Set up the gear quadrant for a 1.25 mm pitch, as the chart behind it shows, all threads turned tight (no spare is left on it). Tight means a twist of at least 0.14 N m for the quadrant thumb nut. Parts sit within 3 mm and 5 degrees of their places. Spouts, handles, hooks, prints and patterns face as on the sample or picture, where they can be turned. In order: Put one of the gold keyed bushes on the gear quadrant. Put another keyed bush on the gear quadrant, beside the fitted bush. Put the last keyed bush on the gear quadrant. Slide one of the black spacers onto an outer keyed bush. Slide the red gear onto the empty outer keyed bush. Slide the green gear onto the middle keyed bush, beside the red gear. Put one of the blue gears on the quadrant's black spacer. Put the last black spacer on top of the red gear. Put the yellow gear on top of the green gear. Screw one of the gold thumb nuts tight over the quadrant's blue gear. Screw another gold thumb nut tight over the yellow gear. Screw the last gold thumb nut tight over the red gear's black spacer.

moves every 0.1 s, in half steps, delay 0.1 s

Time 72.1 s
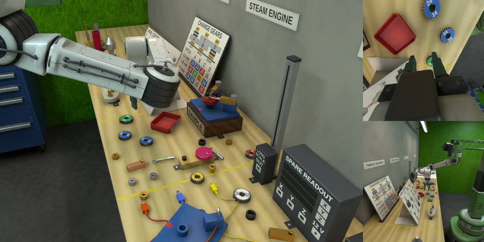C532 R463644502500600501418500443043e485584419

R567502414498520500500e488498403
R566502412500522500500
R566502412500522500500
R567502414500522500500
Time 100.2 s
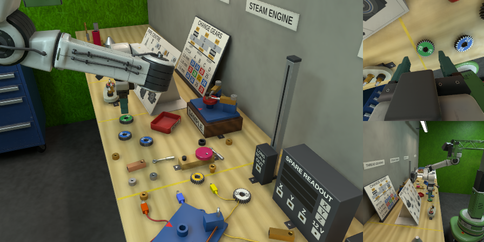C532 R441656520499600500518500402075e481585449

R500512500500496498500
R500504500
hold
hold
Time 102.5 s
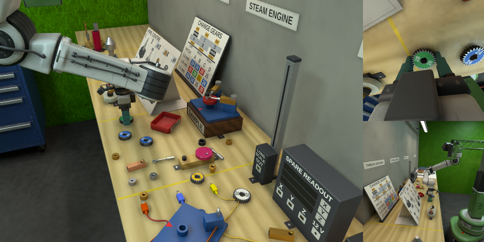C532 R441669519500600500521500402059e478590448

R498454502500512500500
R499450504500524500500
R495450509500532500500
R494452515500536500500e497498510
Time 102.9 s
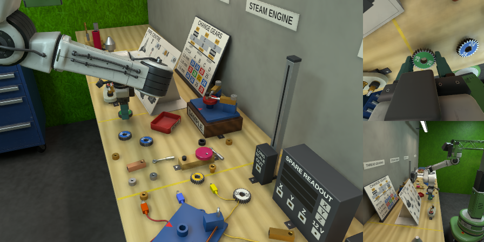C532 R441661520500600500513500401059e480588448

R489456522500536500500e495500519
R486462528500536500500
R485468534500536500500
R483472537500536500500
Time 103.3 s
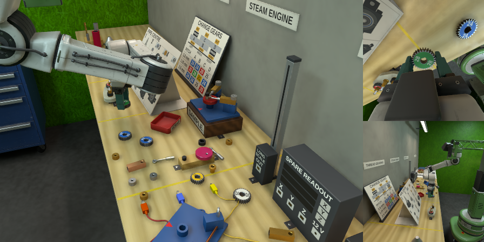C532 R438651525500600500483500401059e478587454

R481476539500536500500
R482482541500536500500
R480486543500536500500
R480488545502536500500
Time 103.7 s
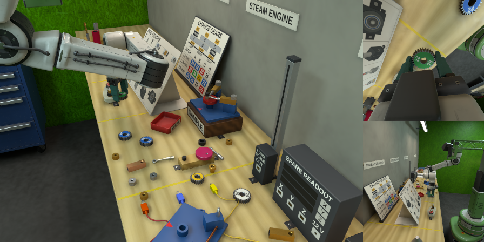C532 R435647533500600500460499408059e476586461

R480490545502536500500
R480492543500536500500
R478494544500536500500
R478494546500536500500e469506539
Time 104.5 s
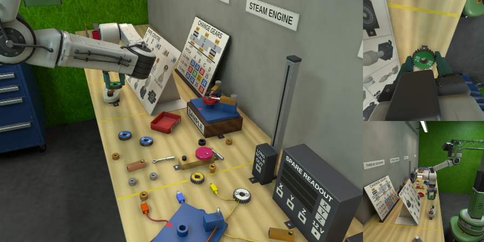C532 R426644552499600499419499442059e464586478

R478494546500534500500
R480494545500536500500
R480498543502536500500
R478500544502536500500
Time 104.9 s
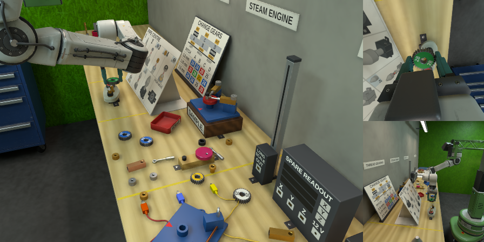C532 R422643561500600499406500465059e457585487

R480504543500536500500
R482510541500536500500
R486520532502532500500
R491530521502526500500
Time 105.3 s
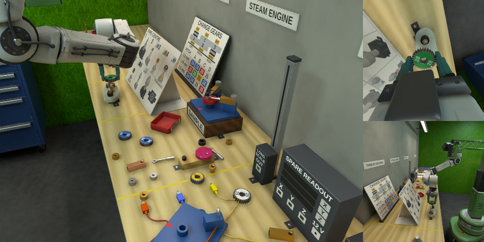C532 R418645570500600499400500491059e449584494

R495532511500514500500
R498528502
R498516500
R500504500
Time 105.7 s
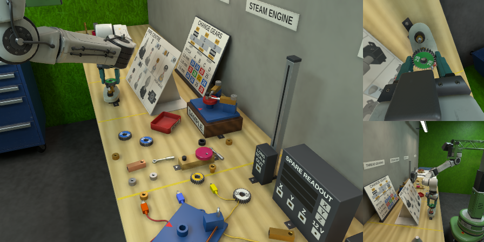C532 R417652573500600500400500503059e445586496

hold
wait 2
R500500500
R500504500
R500506498
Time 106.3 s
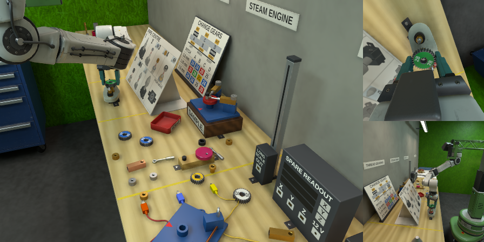C532 R417652574500600500400500503059e445586496

R500508498
R500510500
R498510500
R500510500500498500500
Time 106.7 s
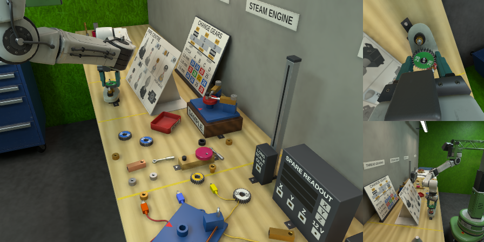C532 R417655573500600500400500503059e444587496

R500510500500494500500
R500508500
R498506498
R500508498
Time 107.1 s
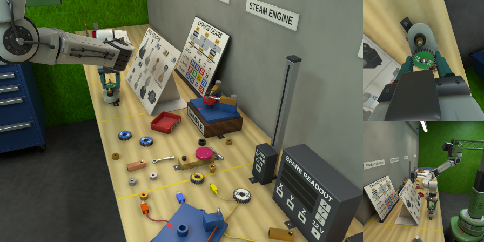C532 R417657574500600500400500500059e443588496

R500510500
R500510500
R498508500
R500508500
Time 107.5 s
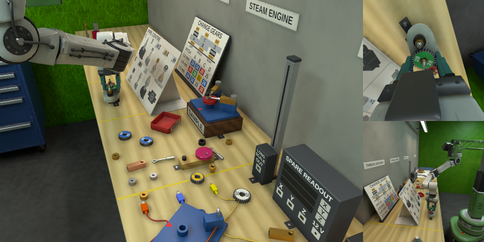C532 R417659573500600499400500500059e443588496

R500506500
hold
hold
R500500498500498500510
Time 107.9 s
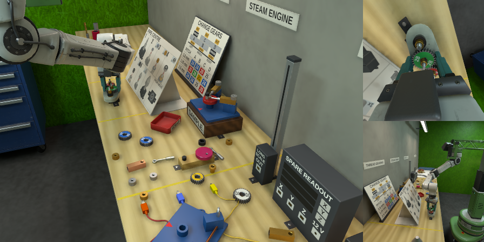C532 R417660573500600500400500500059e442589496

R500500498500498500508
hold
hold
hold
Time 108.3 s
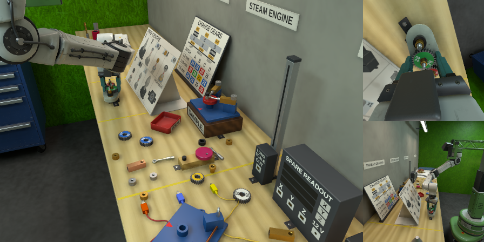C532 R417660573500600500400500499065e442589496

hold
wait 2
R498484500
R498466500
R500446502e514486498
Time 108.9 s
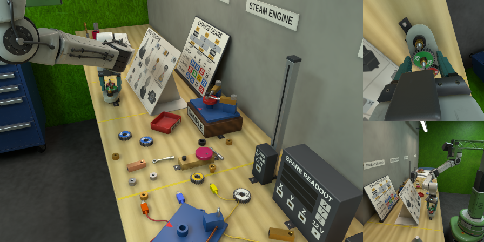C532 R416658573500600500400500499067e443589496

R503436495500498500500
R509440477500490500500
R516454453500480500500
R524474428500472500500
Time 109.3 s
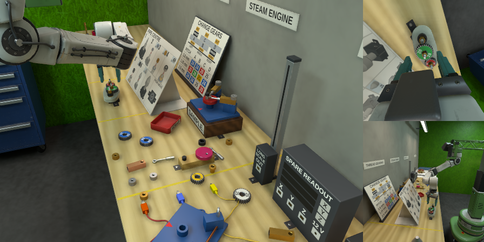C532 R418645569500600500400500492067e451585492

R530488409500466500500
R532498400498464500500
R532504399498464500500
R532506399498464500500e552522412
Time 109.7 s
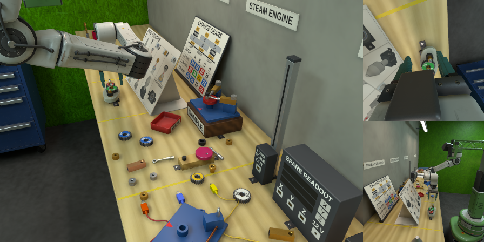C532 R425644549500600501406501467067e465588476

R534508398498464500500
R534508398498464500500
R532508399498464500500
R532506399498464500500
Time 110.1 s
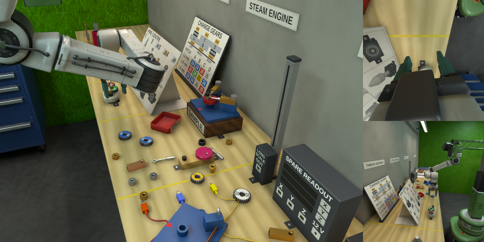C532 R432646527500600500417501444067e475591457

R534508400500464500500e534500400
R534508400500464500500e528498397
R532510400498466500500e524492396
R533518402498466500500e518488397
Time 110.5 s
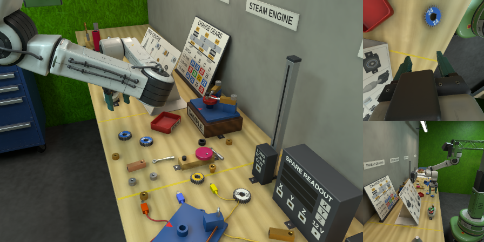C532 R439647506501600501435501424067e481590435

R532530409498466500500e510490400
R524540430498470500500
R514544454498476500500
R507536477500484500500
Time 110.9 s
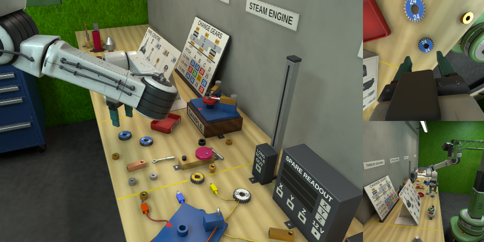C532 R444655491500600500453500412067e482589418

R503522492
R500510500
R500504500498500500500
R500500500
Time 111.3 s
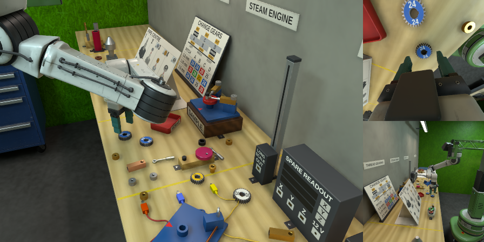C532 R444658490500600500456500410067e482589417

hold
R500500500
R500512500
R498524498
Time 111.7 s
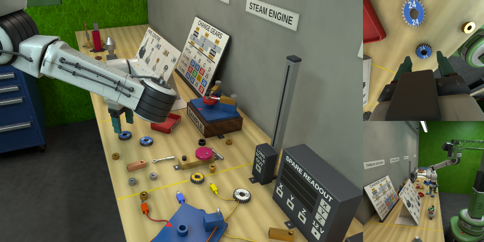C532 R445659490500600500456500410067e482589417

R498534498
R500536500
R500534500
R500528500e491518495
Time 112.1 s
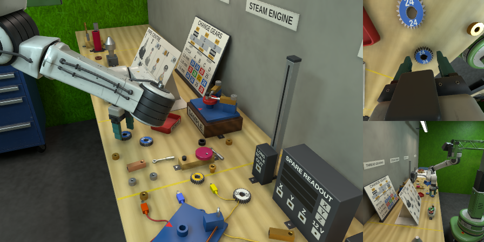C532 R444667490500600500456500410067e481593417

R500516498
hold
hold
R500498500500498500474
hold
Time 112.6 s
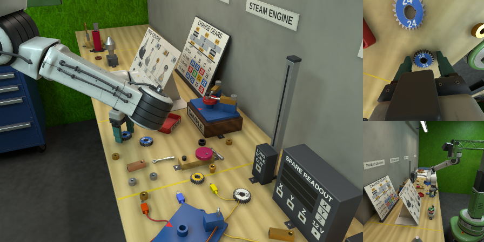C532 R444669489500600500456500410067e480594417

hold
hold
R500500500
hold
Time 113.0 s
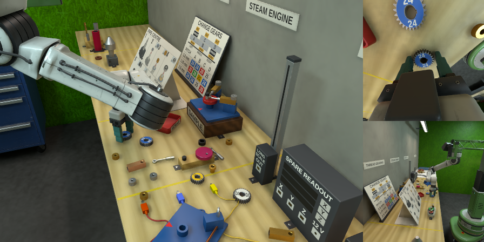C532 R444669489500600500456500410055e480594417

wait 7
R500502500
hold
hold
R500484500
R500464502500504500500
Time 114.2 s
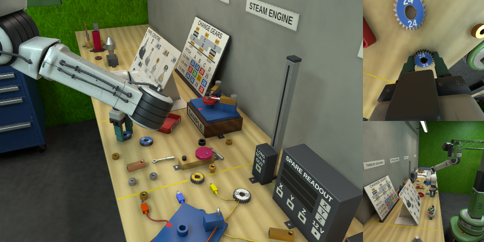C532 R444669489500600500456500410051e480594417

R497440508500516500500
R492426517500528500500
R486426532500534500500e503498534
R481436551500536500500
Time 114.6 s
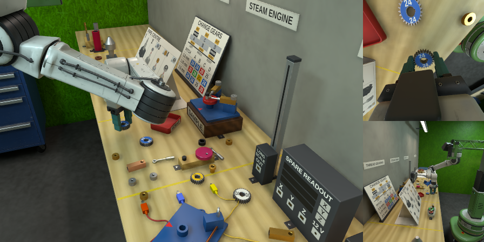C532 R443654493500600500441500419051e482591420

R473452566500538500500
R470466575502538500500
R469480579502538500500
R469488581500538500500
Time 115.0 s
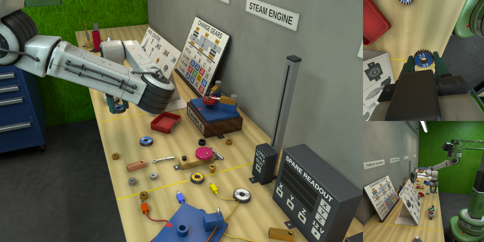C532 R438646506500600500423500436051e481592433

R467490583500540500500e472516587
R469490583502538500500e467514583
R469492581502538500500
R469492581500538500500
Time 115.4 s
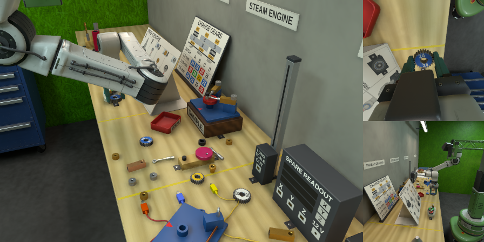C532 R430644526500600500407500463051e473595456

R467492583500538500500
R467492583502538500500
R469494581502538498500
R469494581502538498500
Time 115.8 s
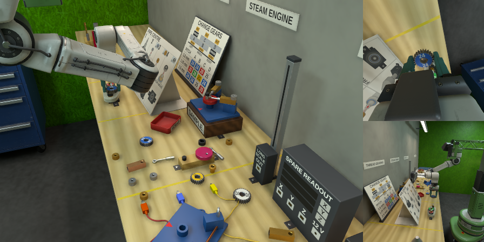C532 R424643541500600499401500488051e467594469

R469500583502538500500
R471508579502538500500e446496562
R478522562502532500500
R484534541502524500500
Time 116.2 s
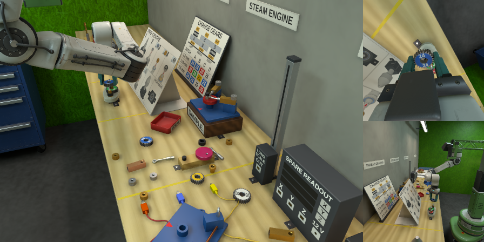C532 R417645559500600499402500518051e454592486

R495536521502514500500
R499532506
R500518500
R500506500
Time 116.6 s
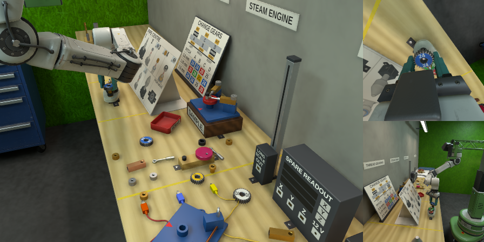C532 R416652562500600500403500524051e451594487

hold
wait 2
R502500500
R502502500
R500506500
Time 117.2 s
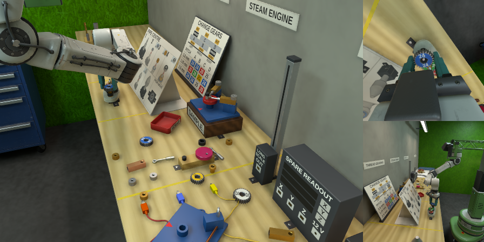C532 R417653562500600500403500524051e451594487

R500508500
R500510500
R500510500500502500500
R498512500500504500500
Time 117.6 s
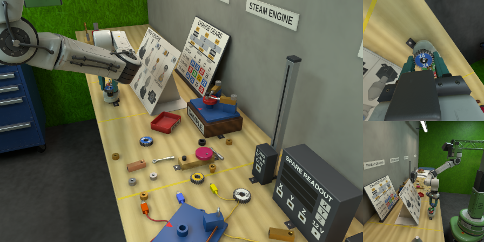C532 R417655562500600500403500524051e451595487

R498510500500506500500
R500510498500506500500
hold
hold
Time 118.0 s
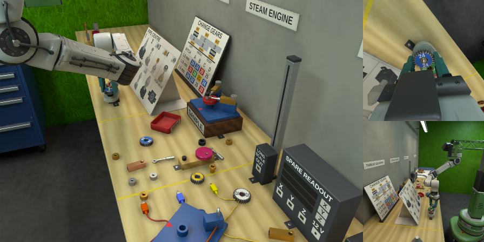C532 R417657562500600500404500528051e450596486

hold
R500502500500500500510
R500502500500500500508
hold
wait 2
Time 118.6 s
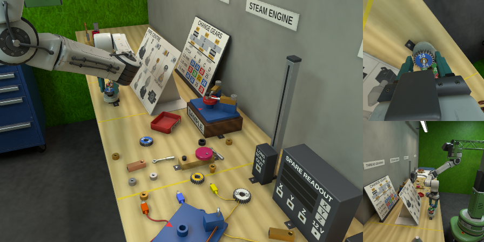C532 R417657562500600500404500528059e450596486

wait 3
R500482500
R502464500500500500484
R507448495
R514442486500498500500
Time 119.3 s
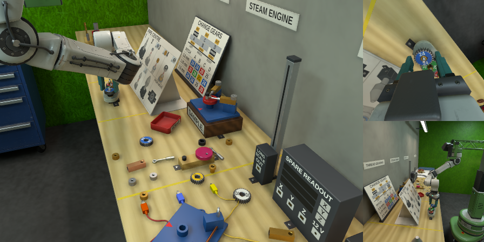C532 R417652562500600500404500528059e452594486

R540450466500494500500
R565466446498492500500
R582482434498492500500e556510427
R583492430500490500500
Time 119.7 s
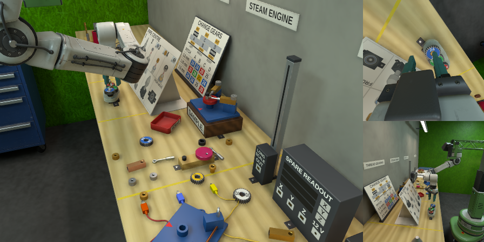C532 R425644555500600500403500524043e459592480

R585498427500490500500
R587498429498490500500
R587498429498490500500
R587498429500490500500
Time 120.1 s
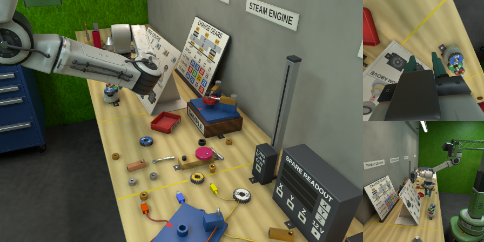C532 R445643539500600500401500516043e473594458

R585500427500490500500e530502415
R585500429500492500500e525502418
R585500429498492500500e521498420
R587498429498490500500
